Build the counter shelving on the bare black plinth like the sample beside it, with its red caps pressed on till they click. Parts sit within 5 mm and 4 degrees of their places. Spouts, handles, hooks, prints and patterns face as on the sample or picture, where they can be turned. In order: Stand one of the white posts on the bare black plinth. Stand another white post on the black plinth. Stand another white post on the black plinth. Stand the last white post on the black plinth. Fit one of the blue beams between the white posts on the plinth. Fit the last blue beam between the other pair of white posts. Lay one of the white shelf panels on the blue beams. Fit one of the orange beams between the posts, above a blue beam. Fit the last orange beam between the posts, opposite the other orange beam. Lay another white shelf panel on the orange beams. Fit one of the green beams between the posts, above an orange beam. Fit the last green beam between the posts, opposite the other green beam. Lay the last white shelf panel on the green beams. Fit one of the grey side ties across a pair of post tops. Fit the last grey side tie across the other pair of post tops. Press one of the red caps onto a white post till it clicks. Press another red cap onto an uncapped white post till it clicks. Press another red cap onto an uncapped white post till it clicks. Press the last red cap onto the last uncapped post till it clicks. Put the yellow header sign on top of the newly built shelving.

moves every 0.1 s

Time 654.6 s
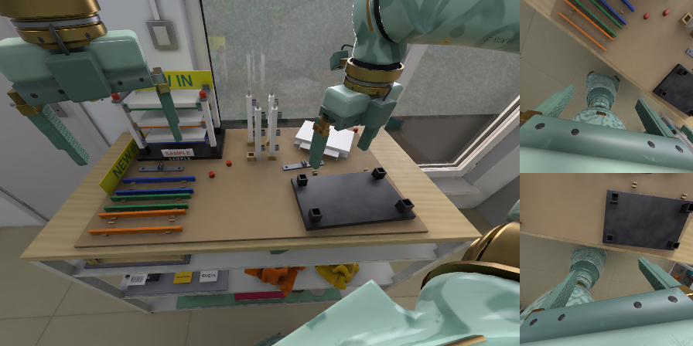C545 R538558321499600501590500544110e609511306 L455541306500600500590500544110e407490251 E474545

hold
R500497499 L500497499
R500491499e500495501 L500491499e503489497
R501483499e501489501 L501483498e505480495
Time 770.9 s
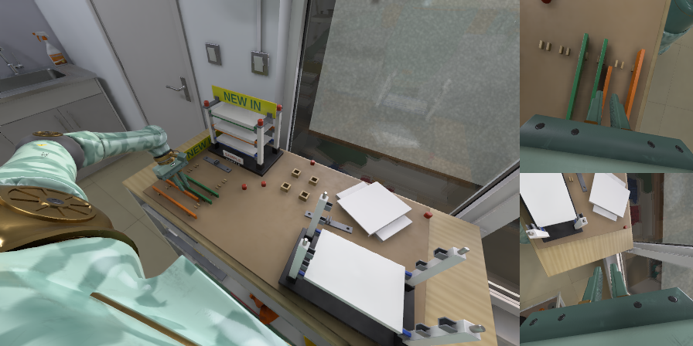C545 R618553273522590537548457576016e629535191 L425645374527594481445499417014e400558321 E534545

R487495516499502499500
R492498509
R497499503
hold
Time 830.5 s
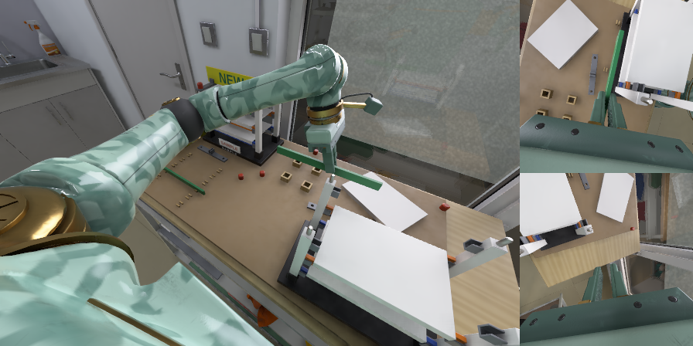C545 R612552274523590536550457576016e628534196 L546580334529594482449500414007e461550341 E534545

L542482473e544489492
L542482472
L541482472500499500500
L540482469
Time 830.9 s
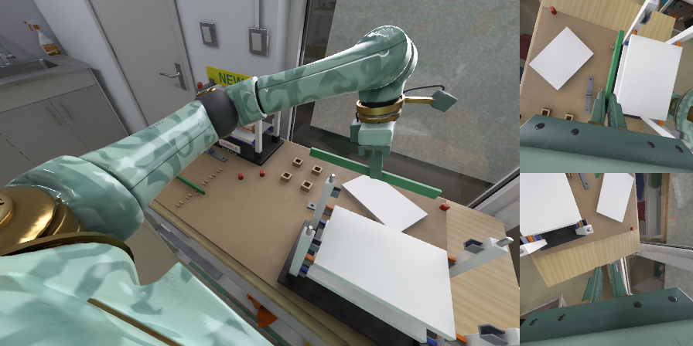C545 R611552274523590536550457576016e628534196 L565572321529594482449499414007e481543336 E534545

L536482466500499499500
L522486461
L507491459
L495498466
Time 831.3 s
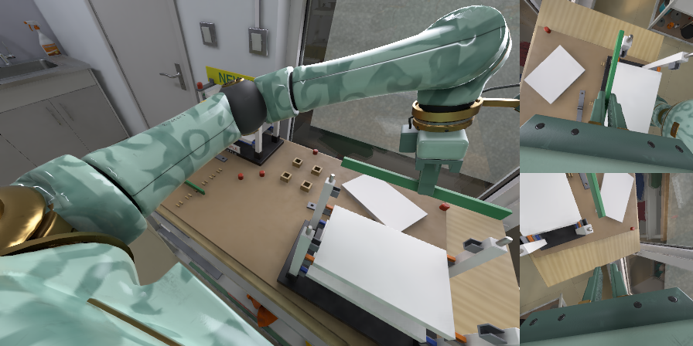C545 R611552274523590536550457576016e628534196 L576566305530594483450500413007e492537330 E534545

L489506476
L491511487
L495513493
L497512496e499512500
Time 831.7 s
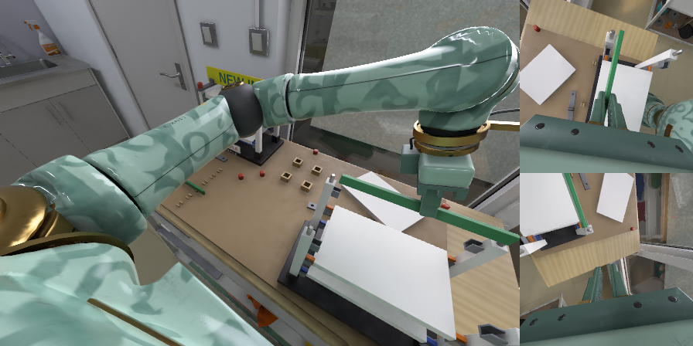C545 R611552274523590536550457576016e628534196 L573570298530594482450500413007e491540331 E534545

L497511497
L498509498
L499507499
hold
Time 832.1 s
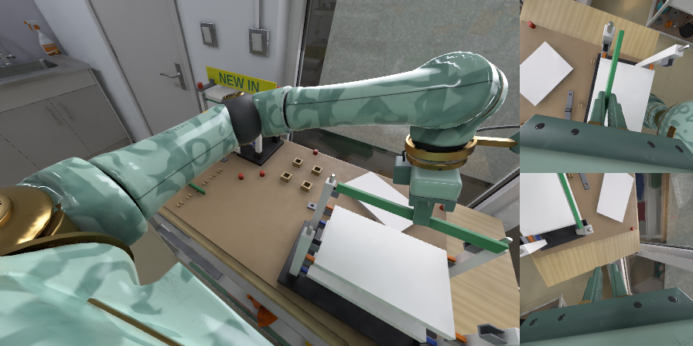C545 R612552274523590536550457576016e628534196 L572574297530594482450499413007e491544331 E534545

hold
L499499500
hold
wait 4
L498500502500499500500
